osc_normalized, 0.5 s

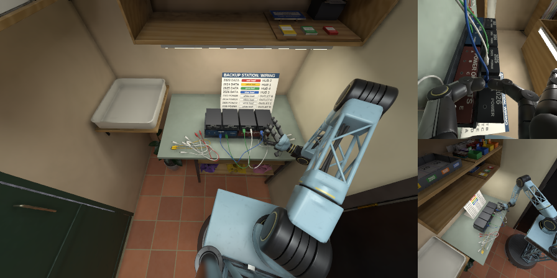R 651 44 107, 35 94 0, 0 0 100, 3, tips 0 -16 158, 30 126 155, 0 10 159, -30 126 156. Base. Camera 8 223 896, 53 16 -83, 28 -96 0

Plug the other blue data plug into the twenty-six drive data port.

[0.017, 0.014, -0.002, -0.002, 0.010, 0.000, 1.00, 0.000, 0.000, 0.000, 0.000, 0.000, 0.000, 0.000, 0.000, 0.000, 0.000, 0.000, 0.000, 0.000, 0.000, 0.000]
